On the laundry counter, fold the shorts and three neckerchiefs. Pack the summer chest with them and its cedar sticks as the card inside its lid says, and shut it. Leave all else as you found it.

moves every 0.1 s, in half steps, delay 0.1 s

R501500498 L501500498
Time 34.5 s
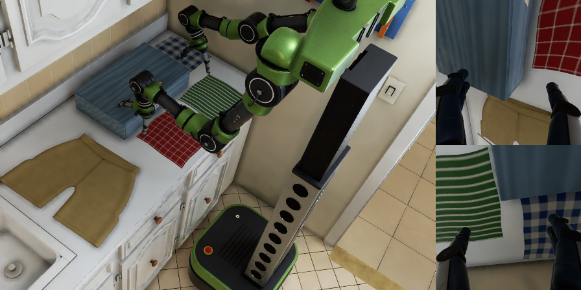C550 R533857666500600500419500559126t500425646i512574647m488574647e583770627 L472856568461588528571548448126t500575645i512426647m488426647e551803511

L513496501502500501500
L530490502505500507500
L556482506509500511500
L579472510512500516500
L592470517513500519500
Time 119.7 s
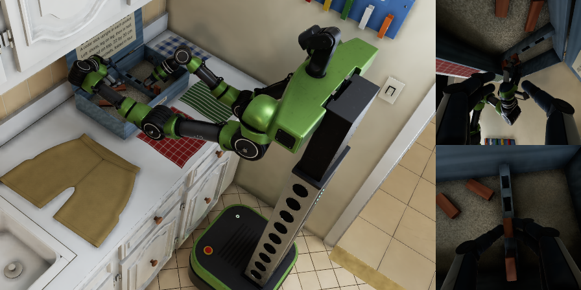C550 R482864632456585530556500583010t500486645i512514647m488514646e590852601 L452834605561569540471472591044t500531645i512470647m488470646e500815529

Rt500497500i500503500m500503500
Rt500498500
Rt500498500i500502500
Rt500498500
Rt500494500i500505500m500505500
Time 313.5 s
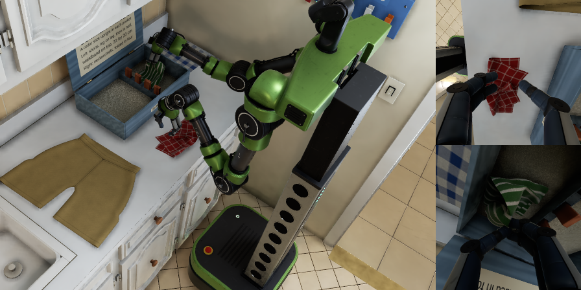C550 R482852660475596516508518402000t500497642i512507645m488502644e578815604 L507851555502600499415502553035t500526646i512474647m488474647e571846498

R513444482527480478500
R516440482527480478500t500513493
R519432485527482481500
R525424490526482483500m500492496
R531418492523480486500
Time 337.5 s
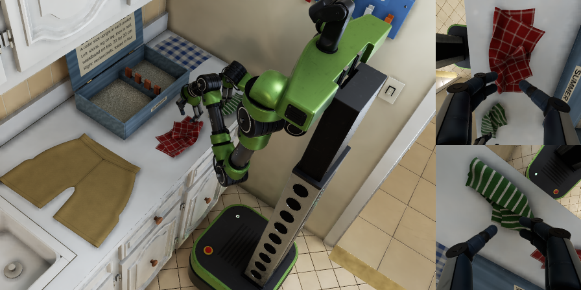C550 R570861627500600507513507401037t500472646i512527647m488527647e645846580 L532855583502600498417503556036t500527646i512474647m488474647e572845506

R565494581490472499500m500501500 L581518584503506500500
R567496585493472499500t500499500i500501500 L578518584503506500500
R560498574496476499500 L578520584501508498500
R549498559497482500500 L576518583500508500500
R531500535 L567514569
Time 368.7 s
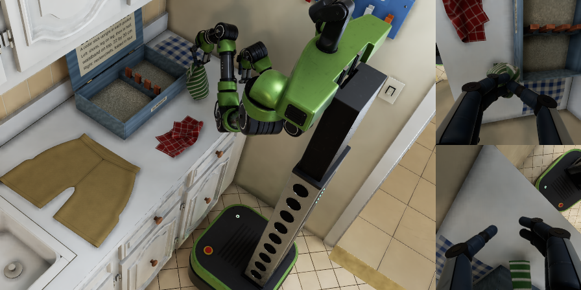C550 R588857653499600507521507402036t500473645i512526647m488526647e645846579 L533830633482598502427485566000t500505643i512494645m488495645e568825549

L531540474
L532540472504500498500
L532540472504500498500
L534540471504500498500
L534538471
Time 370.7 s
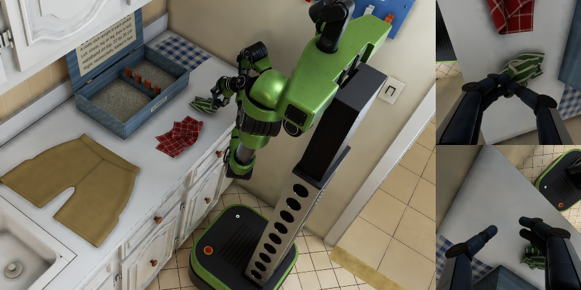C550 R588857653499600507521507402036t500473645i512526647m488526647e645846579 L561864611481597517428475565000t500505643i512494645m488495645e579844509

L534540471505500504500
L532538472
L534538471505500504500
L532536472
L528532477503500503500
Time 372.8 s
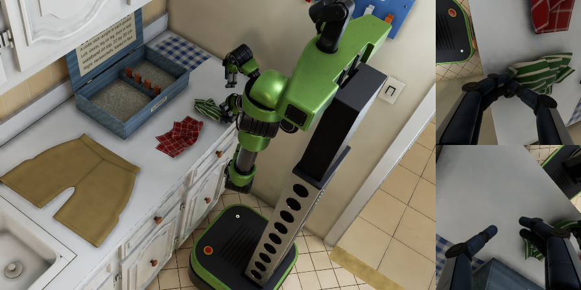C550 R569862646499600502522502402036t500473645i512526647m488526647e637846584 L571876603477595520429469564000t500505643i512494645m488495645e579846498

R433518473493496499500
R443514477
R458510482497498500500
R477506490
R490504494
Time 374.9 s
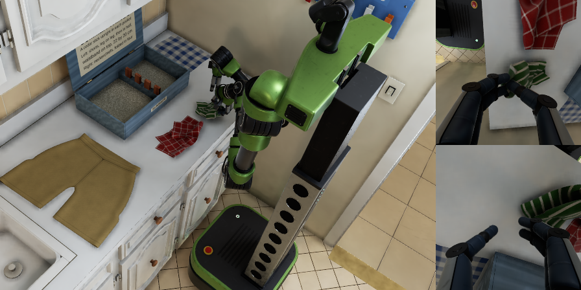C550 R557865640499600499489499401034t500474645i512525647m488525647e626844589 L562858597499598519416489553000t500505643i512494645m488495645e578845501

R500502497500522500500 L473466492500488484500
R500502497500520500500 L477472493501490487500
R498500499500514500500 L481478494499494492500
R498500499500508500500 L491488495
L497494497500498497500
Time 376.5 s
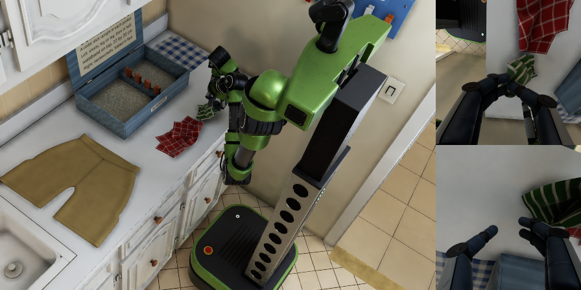C550 R558865639499600499481499402034t500474645i512525647m488525647e627844588 L557852596508597521412497548000t500505643i512494645m488495645e576845504

R526508480500460500500t500501500i500499500 L500502497507506495500
R525510477500458500500 L501502498508506497500
R525512477500458500500 L501500498508506497500
R524512476500458500500m500499500 L501500498505506497500
R523514477500458500500
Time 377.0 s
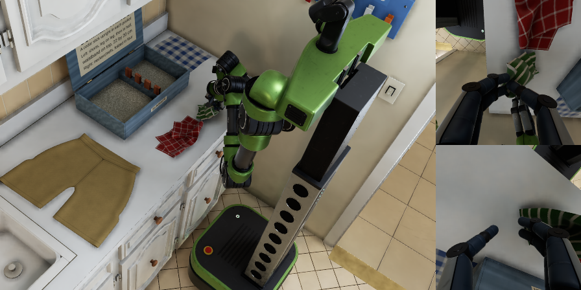C550 R563867635500600499511499401032t500475645i512524647m488524647e637846583 L557852596512596526415496552000t500505643i512494645m488495645e576845501

R521516476500458500500
R519518472500458500500
R515520465499458502500
R507524456499458502500
R502528452499460502500
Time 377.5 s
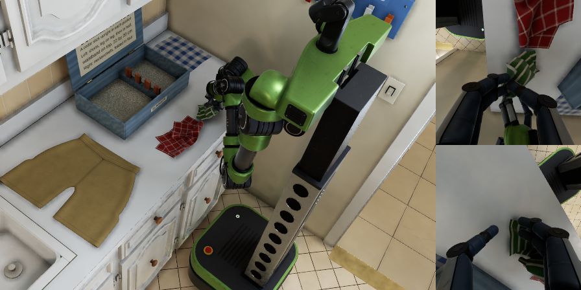C550 R567870629501600499542498409032t500475645i512524647m488524647e647846578 L557852596513596526415497553000t500505643i512494645m488495645e576846500

R499534456500466500500
R499540465498472499500
R497540476 L501502498
R498536485499492502500
R498524493
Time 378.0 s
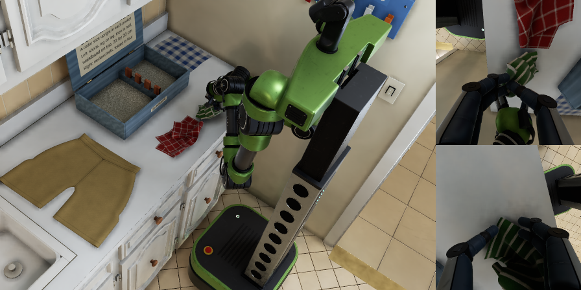C550 R567877621502600498561498421032t500475645i512524647m488524647e653845576 L557852596513596526415497553000t500505643i512494645m488495645e576846500

hold
R501504498500500500500
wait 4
R500502500
hold
hold
R501496498
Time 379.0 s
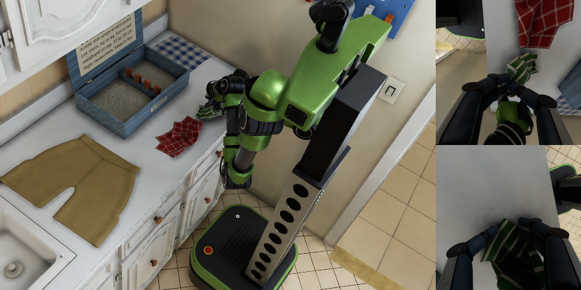C550 R566880620501600498561498421032t500475645i512524647m488524647e654845576 L557852596513596526415497553000t500505643i512494645m488495645e576846500

R504492495
R506492490
R509496484
R506504484
R504512490
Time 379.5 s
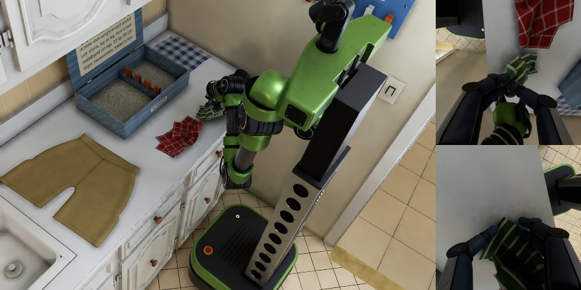C550 R567878618501600498561498421032t500475645i512524647m488524647e655845576 L557852596513596526415497553000t500505643i512494645m488495645e576846500

hold
hold
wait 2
R501504498
hold
R501506498
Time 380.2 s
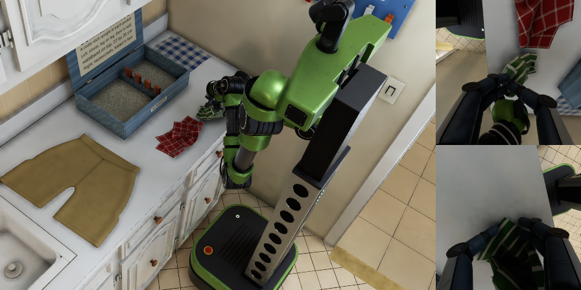C550 R568880618501600498561498421032t500475645i512524647m488524647e656845576 L557852596513596526415497553000t500505643i512494645m488495645e576846500

R501506498
R501508498
R500508500
R500508500t500501500i500499500m500499500
Rt500504499i500496499m500496499
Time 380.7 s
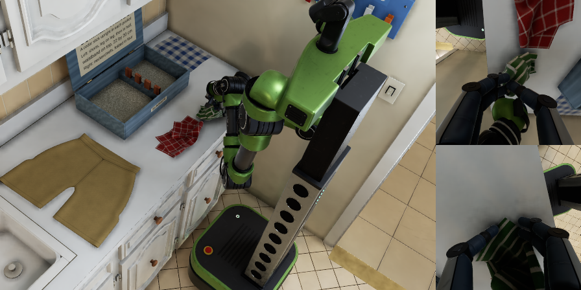C550 R568880618501600498561498421031t500475645i512524647m488524647e656845575 L557852596513596526415497553000t500505643i512494645m488495645e576845500

R501506498t500507498i500494498m500494498
hold
Rt500506499i500496499m500496499
R501504498i500497500m500497500
Rt500503500m500497500
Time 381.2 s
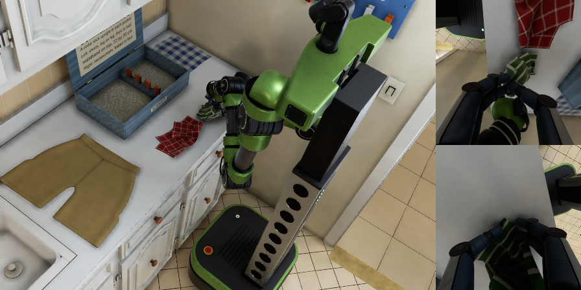C550 R568881618501600498561498421017t500483643i512517645m488517645e656845575 L557852596513596526415497553000t500505643i512494645m488495645e576846500

R500506500i500498500m500497500
Rt500503500i500498500m500497500
Rt500502500
Rt500500501m500500501
Rt500498501i500500501
Rt500501500i500498500m500498500
R501506498t500502500
Rt500503499i500497499m500497500
hold
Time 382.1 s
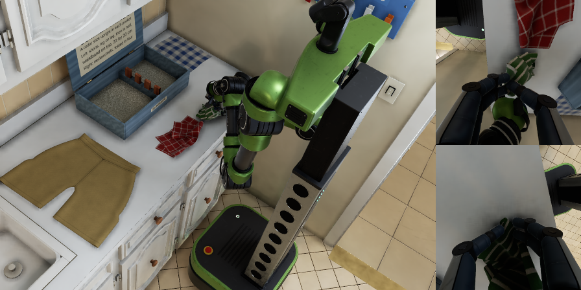C550 R567881618501600498561498421011t500486643i512514645m488514645e656845575 L557852596513596526415497553000t500505643i512494645m488495645e576846500

Rt500503500i500498500
Rt500502500m500498500
hold
Rt500502500i500498500m500498500
Rm500498500
R501506498t500502500m500498500
Rt500502500i500498500m500497500
hold
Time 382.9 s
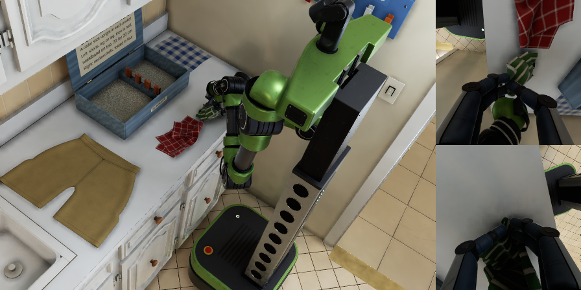C550 R567881618501600498561498421004t500489643i512510645m488511645e656845575 L557852596513596526415497553000t500505643i512494645m488495645e576846500

Rt500502500
Rt500503500i500499500m500498500
Rt500503499m500498500
Ri500498499
Rm500497500
hold
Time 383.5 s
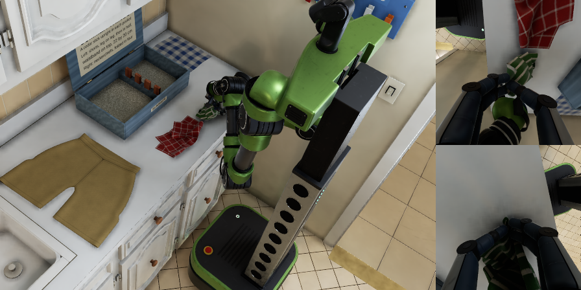C550 R567881618501600498561498421001t500491643i512509645m488509644e656845575 L557852596513596526415497553000t500505643i512494645m488495645e576846500

hold
Ri500499500
hold
Rt500503500i500498500
Rt500508497i500494498m500494498
R500504500t500513494i500490496m500490496
R500502500i500490496m500490496
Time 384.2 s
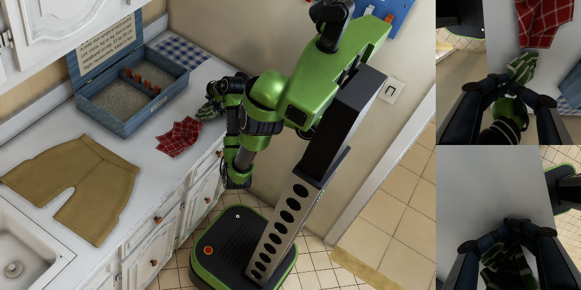C550 R568881618501600498561498421000t500494642i512507644m488506644e656845575 L557852596513596526415497553000t500505643i512494645m488495645e576846500

R500498500t500511495m500490496
R502490501i500493497 L494500500500502500500
R502482504500502500500m500490496 L486500504499504502500
R503470508500504500500i500493497m500489496 L476498509497508503500
R505460512500506500500 L470496513497510503500
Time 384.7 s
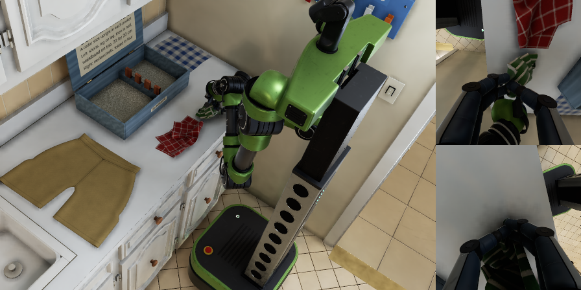C550 R568879618501600498561498421000t500496641i512503643m488506644e655845576 L556852596513596525416497555000t500505643i512494645m488495645e576845502

R505452518500506500500t500510495 L467492519495512503500
R506452521501506498500 L469490523493512505500
R507454522501506498500i500493497m500489495 L472490526493510505500
R507456522501508498500 L475490529492510506500
R507456525501508498500 L475490531492510506500
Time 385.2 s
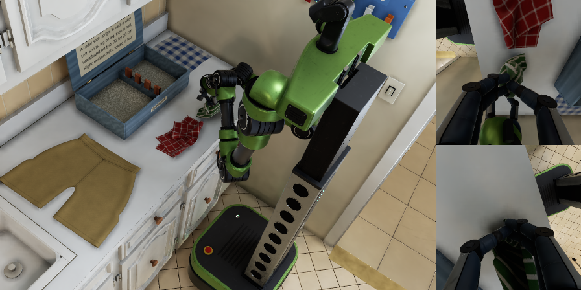C550 R569868622501600498557498418000t500497641i512503643m488505645e650846577 L549850601512597520421497562000t500505643i512494645m488495645e573844511

R508458528503506497500i500492497 L477488533490512505500
R506458532503506497500 L478488534490512505500
R505460534503506497500 L481488537490510505500
R505460537504506498500t500510495 L481490537492510506500
R507462538504506498500 L481490537493510505500
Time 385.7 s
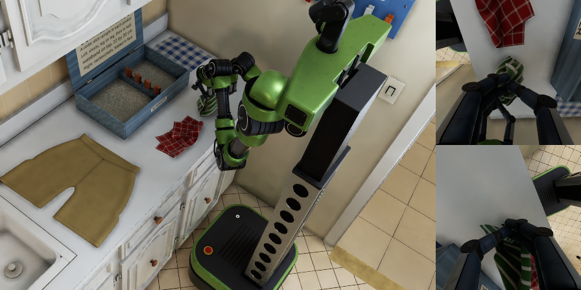C550 R570859629503600500553498415000t500497641i512503644m488505645e643846580 L544847609509599512427499568000t500505643i512494645m488495645e570840522

R507464541504506498500 L481492537493510505500
R507466541503506497500 L481494537493510505500
R506468542503506497500 L482496535495510506500
R504472541503506497500 L482496535496510505500
R503476542503506497500 L484496536496508505500
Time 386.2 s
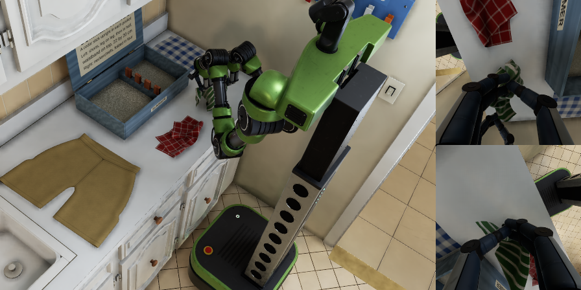C550 R571851639504600502549499413000t500497641i512503644m488505645e636846585 L539845617506600506432500574000t500505643i512494645m488495645e567836532

R501478544 L484498536496508505500
R502480547501504498500 L483498538496508505500
R500482548501504498500 L483498538496510505500
R499484550 L485498538496510505500
R498486551501504498500m500489495 L487500536495510506500
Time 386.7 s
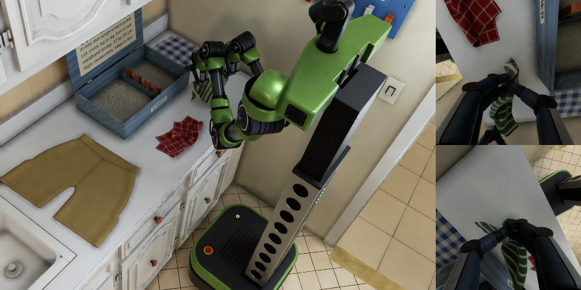C550 R571846649506600502546499411000t500497641i512503644m488505645e629844592 L535845625504600501438501578000t500505643i512494645m488495645e564831540

R499490544 L489500533
R498492536 L490500526497506503500
R500496521503502500500m500489495 L495500514
Rt500510495i500492496 L499500504
hold
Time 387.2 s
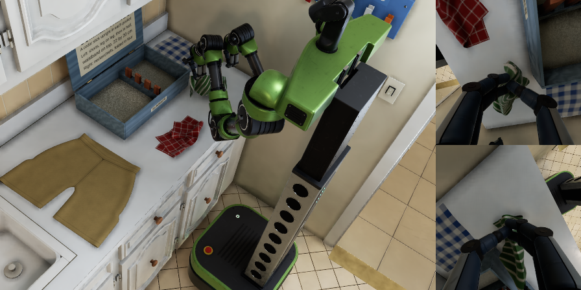C550 R571844658507600503544500410000t500497641i512503644m488503644e625843596 L533845632501600498441502581000t500505643i512495645m488495645e563828544

R501502498500500500500
hold
hold
hold
Rt500504498i500496498m500495498
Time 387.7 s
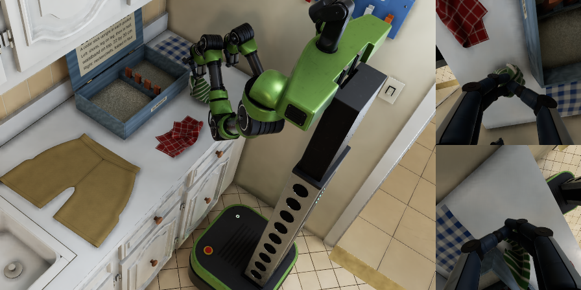C550 R571844658507600503544500410000t500498641i512503644m488503644e625843596 L533844632501600499441502581000t500505643i512495645m488495645e563828544

Rt500498502i500502501m500501501
Rt500495503i500504502m500503502
Rm500503501
Ri500501501m500501500
Rt500502499i500498499m500498499
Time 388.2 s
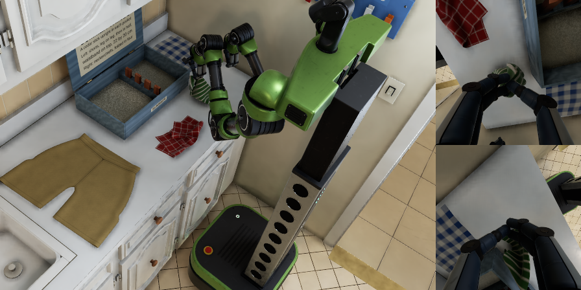C550 R571844658507600503544500410000t500493644i512506646m488505646e625843596 L533844632501600499441502581000t500505643i512495645m488495645e563828544

Rt500510495i500492496m500492496
Rt500516492i500487494m500487494
Rt500512494i500491496m500490495
Rt500504499i500497499m500496499
Rt500497501i500502501m500502501
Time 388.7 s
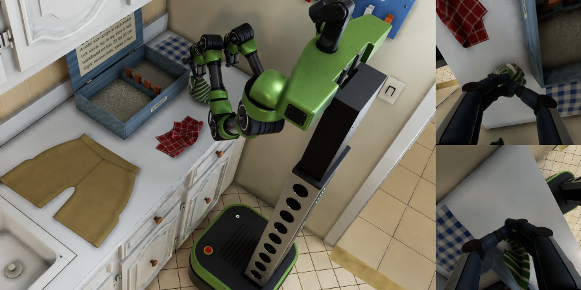C550 R571844658507600503544500410000t500497642i512503644m488503645e625843596 L533844632501600499441502581000t500505643i512495645m488495645e563828544

Rt500496501i500502501
Rt500497501
R501502496
R502508494t500498501i500502501m500502501
R501514490499500502500t500494502i500506501m500507501
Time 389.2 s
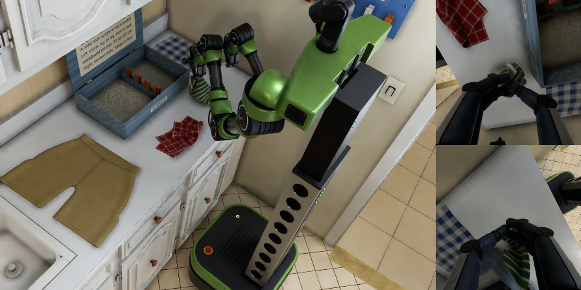C550 R571844658507600503544500410000t500494644i512505645m488505646e625843596 L533844632501600499441502581000t500505643i512495645m488495645e563828544

R501522487t500493502i500508501m500508501
R499526486497500503500t500491501i500509500m500509500
R500530484i500507500
R500530484t500494500i500506500m500506500
R499530483499500502500t500495500i500505500m500505500
